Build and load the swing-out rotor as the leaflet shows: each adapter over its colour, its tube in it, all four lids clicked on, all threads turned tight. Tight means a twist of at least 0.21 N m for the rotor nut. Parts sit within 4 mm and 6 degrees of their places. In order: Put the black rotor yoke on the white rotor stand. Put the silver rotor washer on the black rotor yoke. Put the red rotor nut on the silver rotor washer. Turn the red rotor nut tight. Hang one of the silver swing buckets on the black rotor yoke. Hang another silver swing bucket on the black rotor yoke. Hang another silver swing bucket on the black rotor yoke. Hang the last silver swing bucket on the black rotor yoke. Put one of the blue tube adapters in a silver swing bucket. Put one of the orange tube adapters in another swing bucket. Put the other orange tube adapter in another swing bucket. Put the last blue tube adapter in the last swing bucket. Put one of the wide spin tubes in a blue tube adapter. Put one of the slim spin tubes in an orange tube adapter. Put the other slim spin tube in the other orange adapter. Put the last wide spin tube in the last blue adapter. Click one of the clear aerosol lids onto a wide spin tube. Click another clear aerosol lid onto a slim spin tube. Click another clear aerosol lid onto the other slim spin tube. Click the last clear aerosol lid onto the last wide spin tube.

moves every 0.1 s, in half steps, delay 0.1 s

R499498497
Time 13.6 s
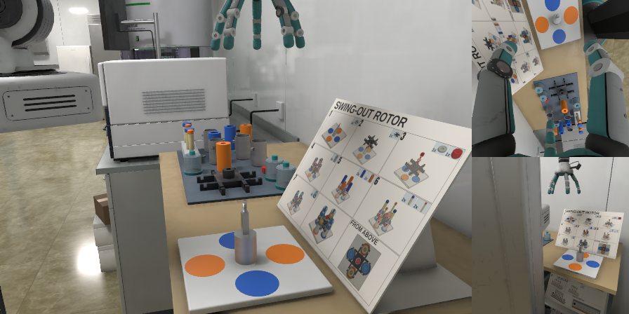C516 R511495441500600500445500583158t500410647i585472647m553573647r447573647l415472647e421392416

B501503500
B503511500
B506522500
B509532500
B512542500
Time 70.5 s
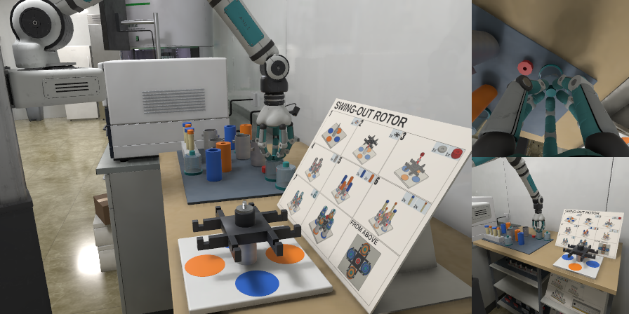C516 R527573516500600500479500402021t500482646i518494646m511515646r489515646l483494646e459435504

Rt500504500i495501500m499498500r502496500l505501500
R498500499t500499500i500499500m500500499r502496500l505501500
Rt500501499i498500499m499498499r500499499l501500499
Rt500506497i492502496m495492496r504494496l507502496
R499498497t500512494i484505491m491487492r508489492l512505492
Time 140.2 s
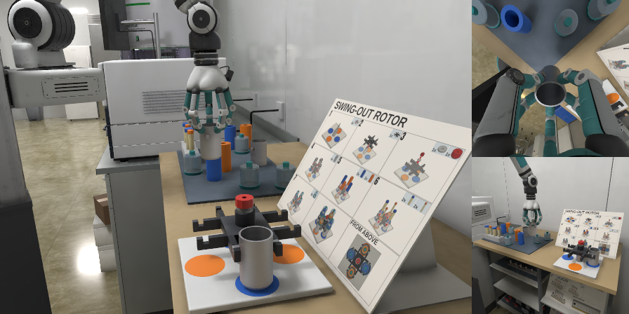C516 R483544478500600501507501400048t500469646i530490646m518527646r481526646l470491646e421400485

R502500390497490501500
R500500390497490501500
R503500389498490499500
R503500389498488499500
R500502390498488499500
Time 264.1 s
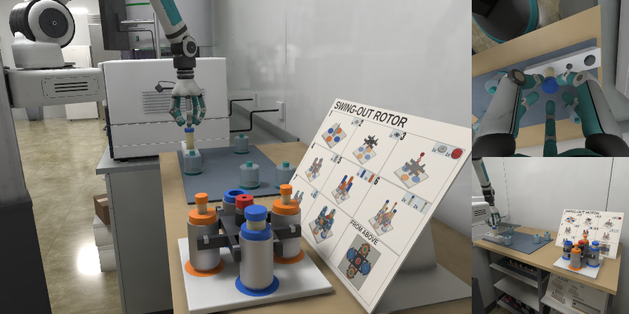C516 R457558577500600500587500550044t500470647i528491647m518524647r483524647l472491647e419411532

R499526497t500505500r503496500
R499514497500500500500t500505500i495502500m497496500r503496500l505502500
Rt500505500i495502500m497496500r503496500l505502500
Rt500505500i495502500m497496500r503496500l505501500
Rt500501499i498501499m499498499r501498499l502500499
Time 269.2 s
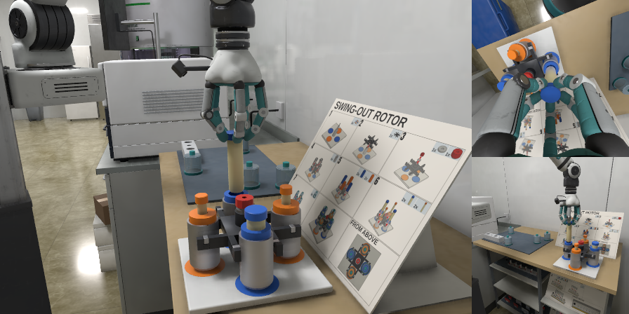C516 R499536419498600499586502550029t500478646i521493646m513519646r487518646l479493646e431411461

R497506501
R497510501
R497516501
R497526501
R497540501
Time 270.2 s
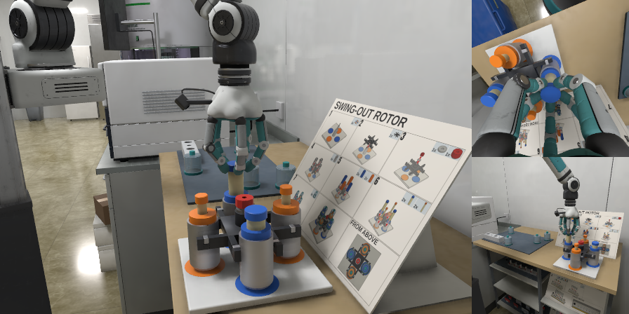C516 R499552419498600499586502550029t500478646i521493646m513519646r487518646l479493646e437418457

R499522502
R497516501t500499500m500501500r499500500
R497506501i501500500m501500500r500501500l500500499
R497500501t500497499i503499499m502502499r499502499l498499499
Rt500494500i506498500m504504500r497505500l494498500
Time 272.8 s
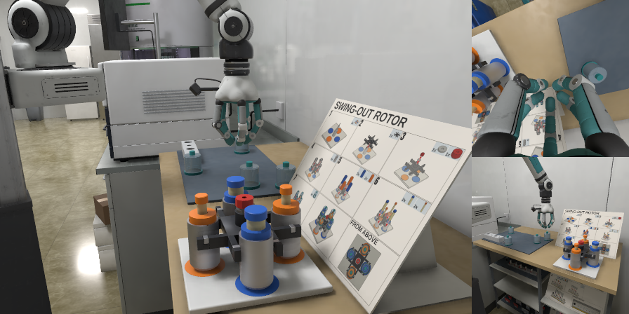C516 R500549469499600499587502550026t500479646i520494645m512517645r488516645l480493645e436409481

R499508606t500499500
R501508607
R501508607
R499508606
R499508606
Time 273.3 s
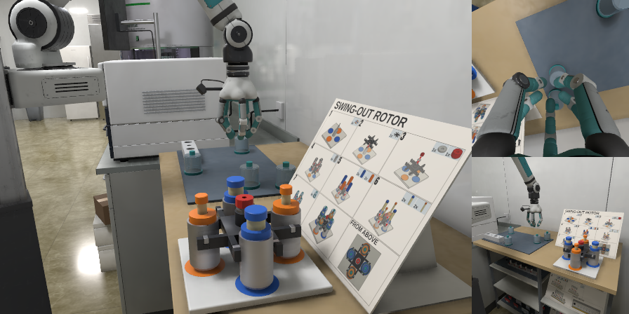C516 R501552499499600499587502550031t500477647i522493646m513519646r486519646l478493646e438410494

R501506607
R501508607
R501508607501500498500
R501508607
R499508606
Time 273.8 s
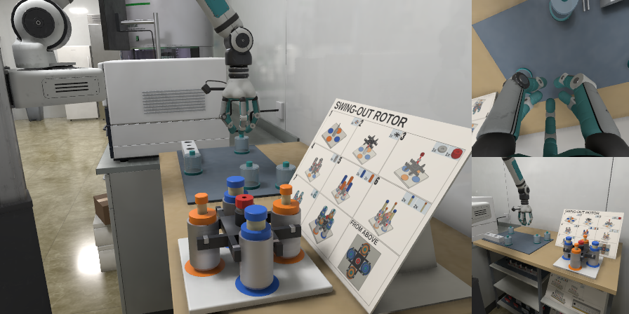C516 R502555529499600498587502550031t500477647i522493646m513519646r486519646l478493646e440414509

R499508606
R502506605503500499500
R502508605
R502508605
R499508606
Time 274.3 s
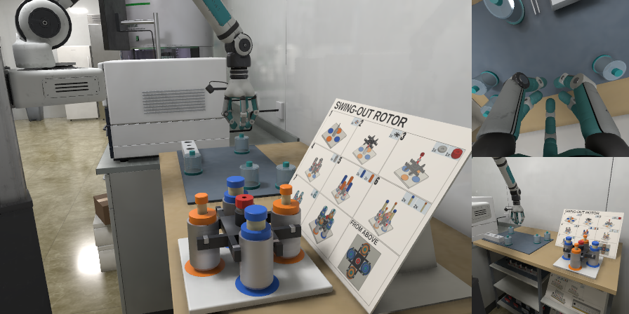C516 R503558562499600499587501550031t500477647i522493646m513519646r486519646l478493646e441424526

R501510607
R503512603
R502516594
R501520581
R500524556
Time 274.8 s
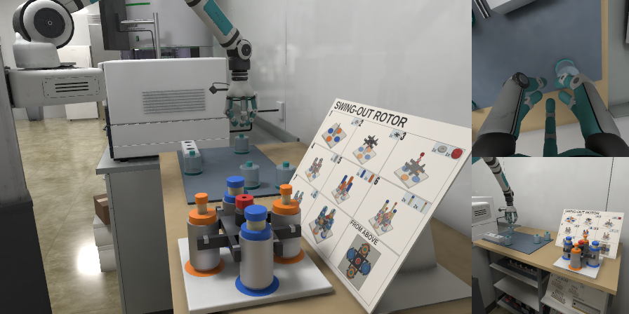C516 R503561588499600499587501550031t500477647i522493646m513519646r486519646l478493646e442434538

R499524534
R498514514
hold
hold
hold
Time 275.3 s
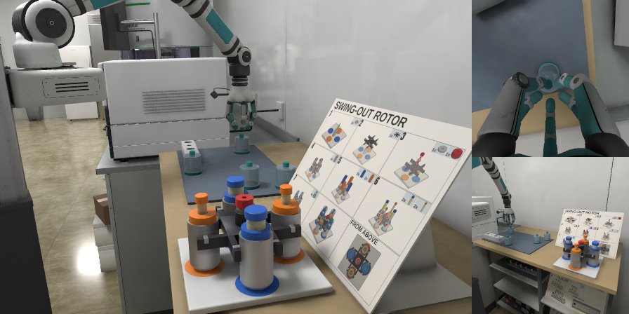C516 R503566597500600499587501550031t500477647i522493646m513519646r486519646l478493646e443442543

hold
hold
R502498496
R503498493
hold
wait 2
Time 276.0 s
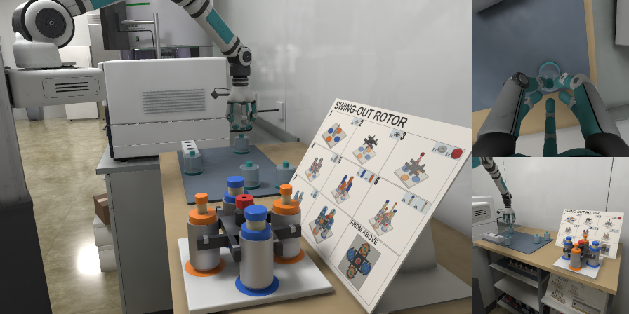C516 R504566597500600499587501550031t500477647i522493646m513519646r486519646l478493646e443442543

R499510497
R500522496
R498526495503500499500
R498522495t500502500i499500500m500499500r500499500l501500500
R498516495t500505500i496501500m498497500r502496500l504501500
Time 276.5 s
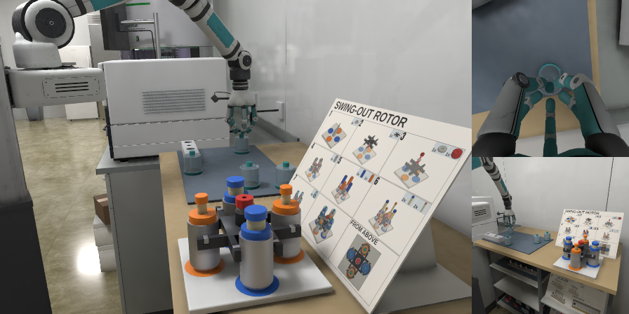C516 R504570597500600500587500550031t500477647i522493646m513519646r486519646l478493646e444444543

R499510497
R499506497t500505500i496501500m498497500r503496500l504501500
Rt500505500i496501500m498496500r503496500l504502500
Rt500505500i496501500m498496500r503496500l504502500
Rt500505500i496502500m497496500r503496500l504502500
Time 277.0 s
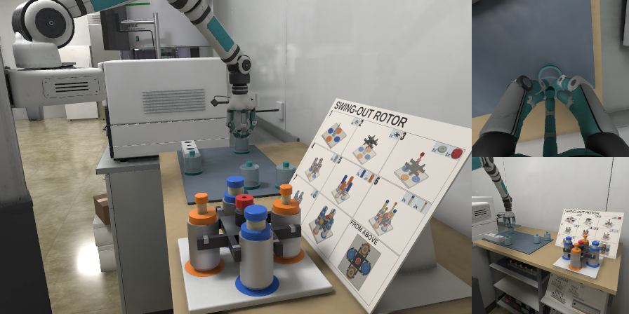C516 R504573596500600500587500550020t500484647i517494647m511515646r489514647l483494646e445445544

Rt500505500i495502500m497496500r500501500l505501500
R499500497t500500499i495502500m497496500l499500500
Ri495501500m499500500r500501499l499500499
Rt500505497i496501497m496496497r504494497l507502497
R500496496t500511495i490504493m493491493r509488493l515505492
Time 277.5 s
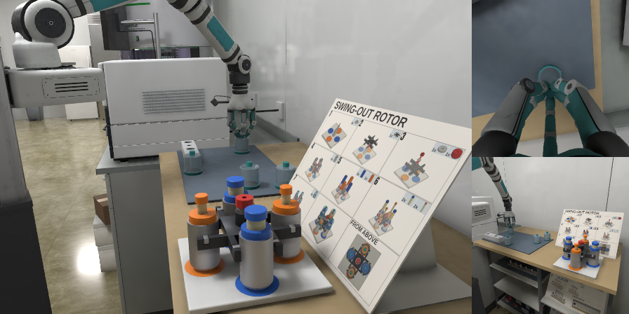C516 R504573596500600500587500550016t500485647i513496647m509512647r489515647l483495647e444445544

R499478491t500515493i485506489m490485489r512483489l521507488
R499458482t500512494i486504491m491487491r510486491l518506490
R499446454t500512494i486504491r509485491
R501446425m490487491
R500454405m490487490r510484490l518505489
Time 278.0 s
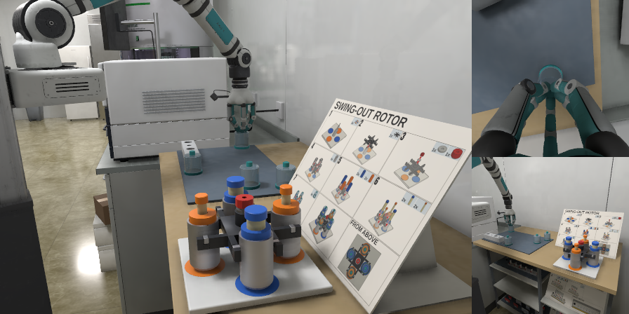C516 R504566592500600500587500550013t500487647i512496646m509511646r491513646l485496647e443438540

R502466395
R501474392t500513493i484505490m489486489r510483489l520505488
R501478392t500513492
R500480390r510483488
R500482390
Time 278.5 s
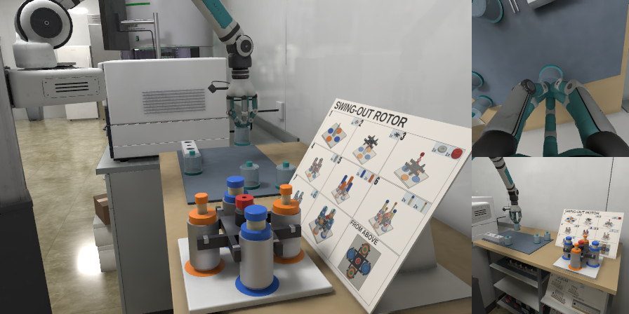C516 R504557564500600501587499550012t500487647i512496646m509511646r491513647l486495647e441423525

R500480390
R502480390
R502480390
R501482392
R500482392
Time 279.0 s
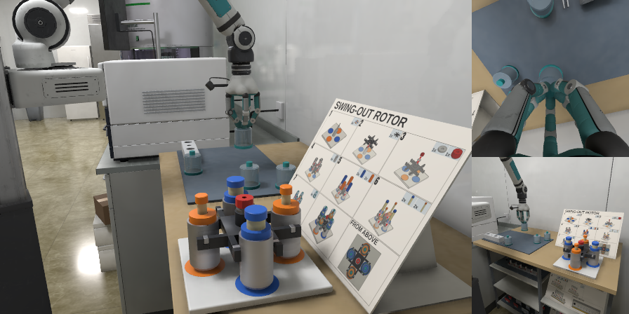C516 R504552531500600501587499550012t500487647i512496646m508511646r491513647l486495647e439413507

R500480392
R501480392
R501482392
R500482392
R500480392
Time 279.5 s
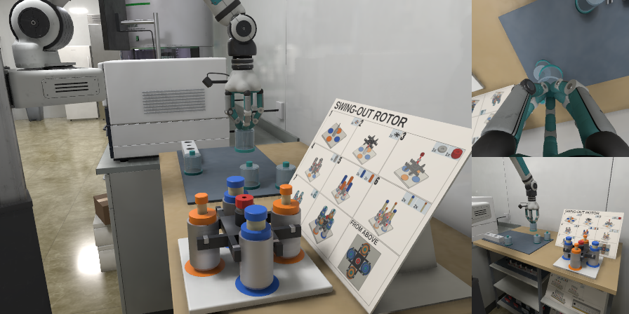C516 R505547505500600501586499550012t500487647i512496646m508511646r491513647l486495647e436409496

R501480392
R500480392
R500480392
R501480392
R501482392t500513493m489487490r509482488l520506487
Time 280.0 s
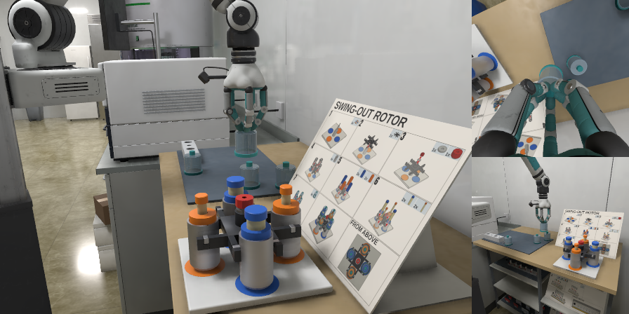C516 R505542475500600501587499550012t500487647i512496646m508511646r491513647l486495647e434407483

R499482393
R499480393
R499480393
R499482393
R501480392
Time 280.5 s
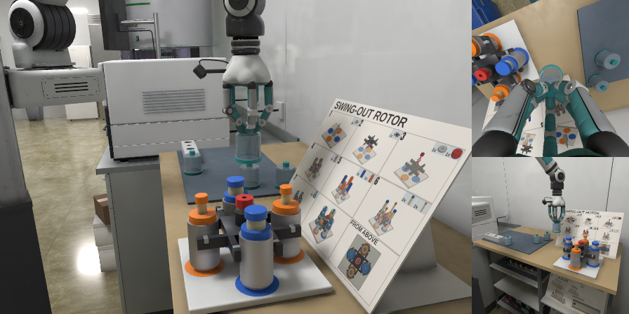C516 R505537445500600501586499550012t500487647i512496646m508511646r491513647l486495647e433409471

R501480394
R499482393
R499480393
R499480393
R501482394
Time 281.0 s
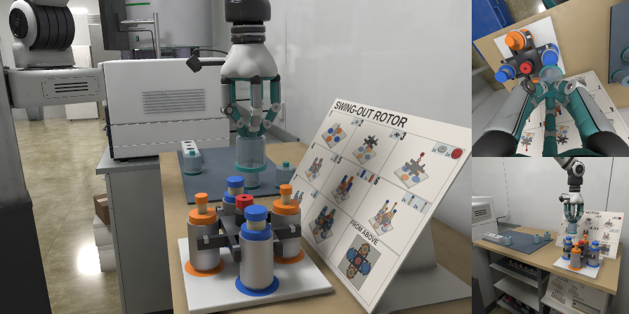C516 R506533415500600501586500550012t500487647i512496646m508511646r491513647l486495647e433413459

R501486394
R499494393
R498506402
R499536435
R501562472
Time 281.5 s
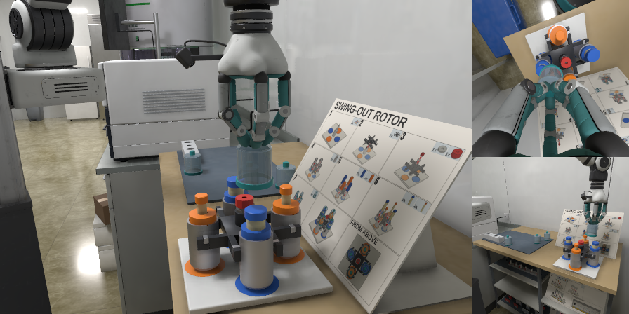C516 R506531386500600501586500550012t500487647i512496646m508511646r491512647l486495647e436424445

R500562496
R497546501
R497524503
hold
hold
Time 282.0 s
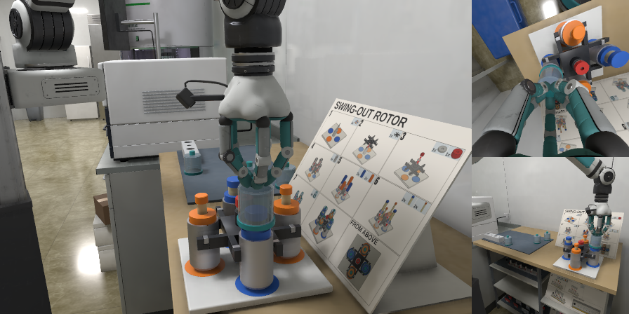C516 R506544382500600500587500550012t500487647i512496646m508511646r491512647l486495647e439432440

hold
Rt499513493i485504490r510481487
hold
R498498506
hold
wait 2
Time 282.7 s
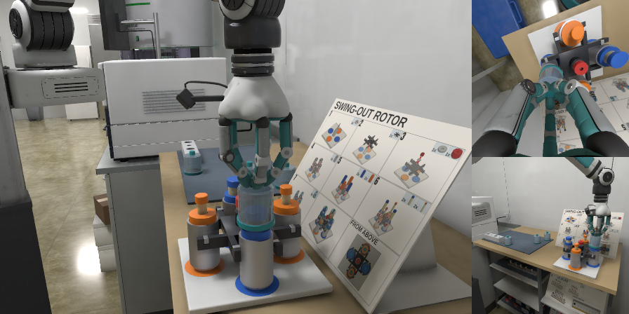C516 R506545382500600500587500550012t500487647i512496646m508511646r491512646l486495647e439431441

R497506501496500500500
R497514503492500499500
R498512504494500500500
R499508502
R499510502
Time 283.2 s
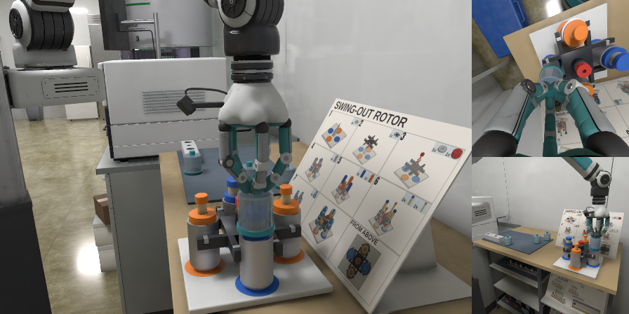C516 R506547382500600496587502550012t500487647i512496646m508511646r491512646l486495647e440432441

R497514501
R497518501t499513493i486504491m490487491
R497520501
R499520502
R498522504
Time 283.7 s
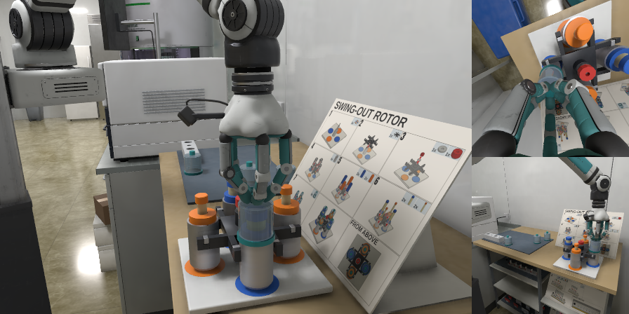C516 R506551382500600496587502550012t500487647i512496646m508511646r491512646l486495647e441433441

R498524504t500514492i484505489m489486489r512485489l519506488
R499522502500500500500
hold
R498522504
R498520504t500510494i488504492m492489492r509488492l515505491
R498510504t500504499i496501498m497496498r503496498l505502498
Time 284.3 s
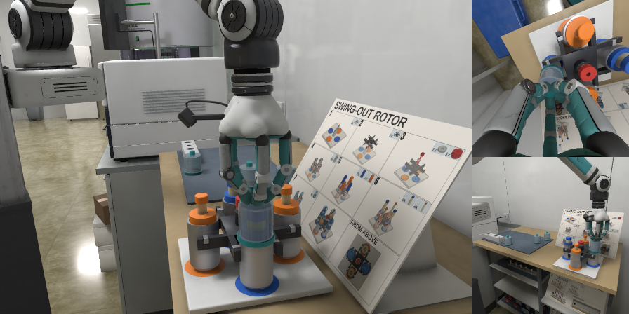C516 R506551382500600496587502550012t500487647i512496646m508511646r491513646l486495647e441434440

R498498504t500499500i501500500m500501500r500501500l499500500
R498496504
Rt500499499m500501499r500500499
Ri500500499r499500499l500500499
Rt500498500i502499500m502502500r498502500l498499500
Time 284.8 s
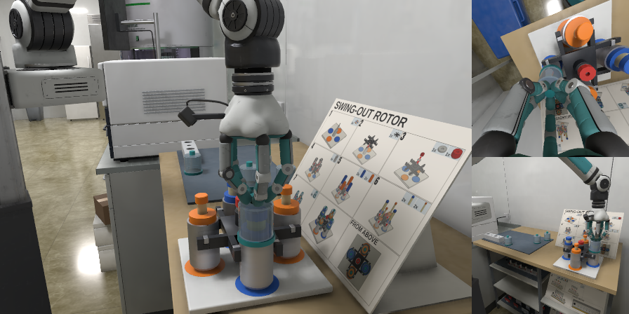C516 R506551382500600496587502550016t500485647i513496646m509512646r490514647l484495647e441433441

Rt500492500i507498500m504506500r496506500l494498499
R497492501t500496499i503499500m501502500r499502500l498499499
R498476506t500496499i505499500m502504500r498503500l497499499
R500458515t500497500i505499501m502504501r498503500l497499500
R509458547m502503501r499502501
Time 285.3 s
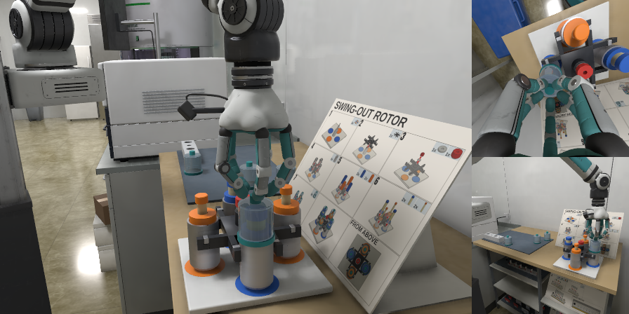C516 R506548383500600496587502550026t500479646i518494646m512517646r487518646l480493646e440432441

R515470578r500501501
R520486597502500501500i501499500r500499500
R524502605
R524512605
R522516604
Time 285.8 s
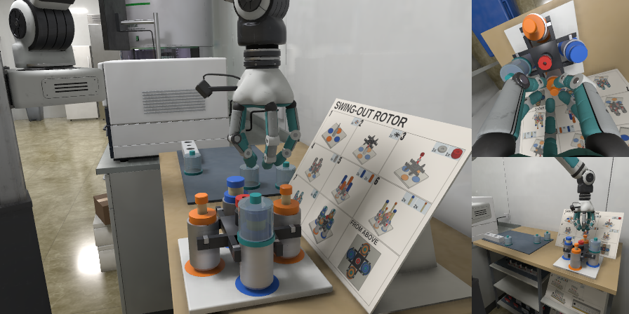C516 R511544406500600496587502550031t500477647i522493646m513519647r486519647l478493646e440423452

R521516606503500499500
R521516606
R522518604
R522518604r500501500
R522518604502502501500
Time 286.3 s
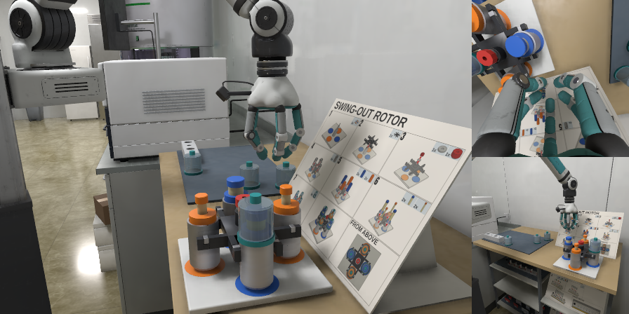C516 R518549435500600497587501550031t500477647i522493646m513519647r486518647l477492646e444421464

R522516604503502499500
R522518604503500499500
R520518604
R522516604503500499500
R522516604
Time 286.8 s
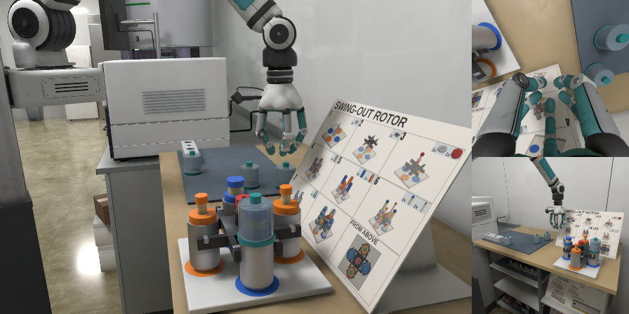C516 R525554464500600498587501549031t500477647i522493646m513519647r486519647l477492646e450423477

R520520604
R521522602503500499500
R520524593
R517526579
R509530556
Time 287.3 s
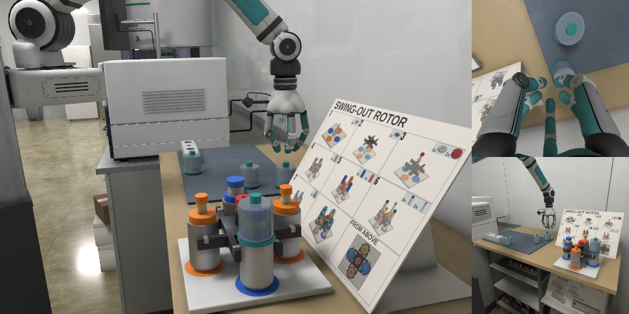C516 R532561491500600499587500549031t500477647i522493646m513519647r486519647l477492646e456428490

R505528535
R502516516
hold
hold
hold
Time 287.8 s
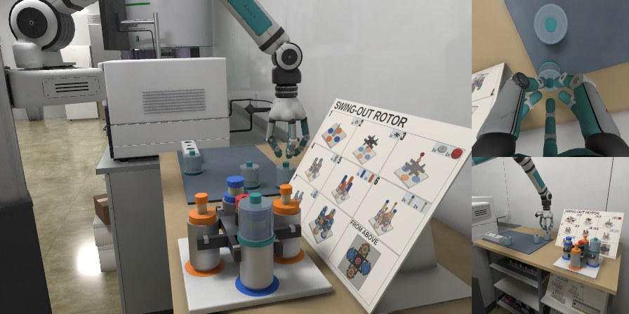C516 R533566498500600500587500549031t500477647i522493646m513519647r486519647l477492646e459433494

hold
hold
R497498497
hold
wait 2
R498510499502498501500
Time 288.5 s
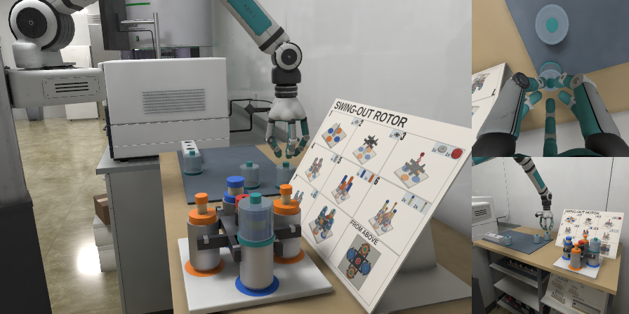C516 R533566498500600500587500549031t500477647i522493646m513519647r486519647l477492646e458433494

R497524501
R497526501
R498522499t500502500i499501500m499498500r501499500l501501500
R498518499t500505500i496502500m497496500r503496500l504502500
R498512499m497496500
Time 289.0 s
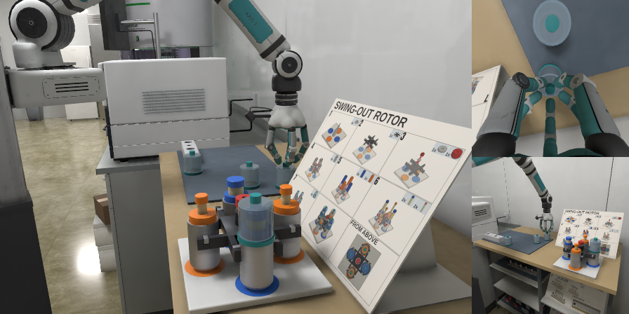C516 R533571498500600501587500550031t500477647i522493646m513519647r486519647l478493646e461437494

Rt500505500i495501500m497496500r503496500l505501500
R498500499t500505500i495501500m497495500r503496500l505501500
Rt500505500i495501500m497495500r503496500l505501500
Rt500505500i495502500m497495500r503495500l505502500
Rt500500499i495502500m496495500r503495500l505502500
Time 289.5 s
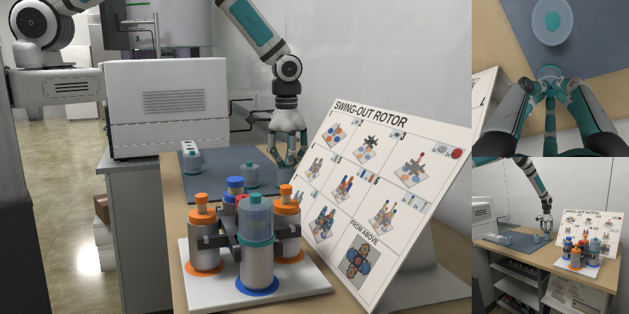C516 R533573498500600501587500550017t500484647i516495647m510513647r490514647l484495647e461438494

Rt500502499i498501499m498497498r501498499l502501499
Rt500508496i492503495m494492494r505493495l508503495
Rt500513493i486505490m490487489r509488490l515505490
R496498498t500515492i482506488m488484488r512484488l519506488
R496478498l518505489
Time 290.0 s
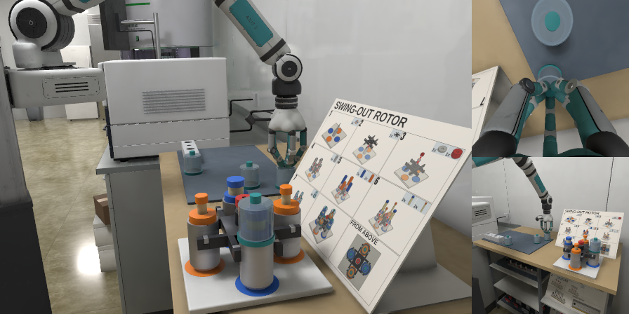C516 R533573498500600501587499550013t500486647i513496646m508511647r491512647l486496647e461438494

R498454499
R497428501
R496412498
R493404486
R484410470
